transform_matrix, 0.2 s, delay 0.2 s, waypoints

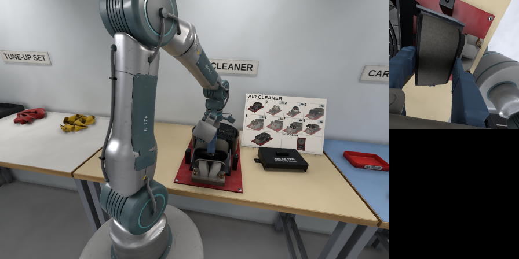R 263 -302 128, -5 3 -100, -89 46 6, 72. Base. Camera -322 -41 536, 85 -27 -45, -29 -96 2
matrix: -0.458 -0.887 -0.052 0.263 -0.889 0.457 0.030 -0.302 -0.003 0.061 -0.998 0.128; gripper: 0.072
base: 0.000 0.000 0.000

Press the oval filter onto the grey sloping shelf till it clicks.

matrix: -0.460 -0.887 -0.051 0.262 -0.888 0.459 0.029 -0.303 -0.003 0.059 -0.998 0.126; gripper: 0.063
base: 0.000 0.000 -0.001
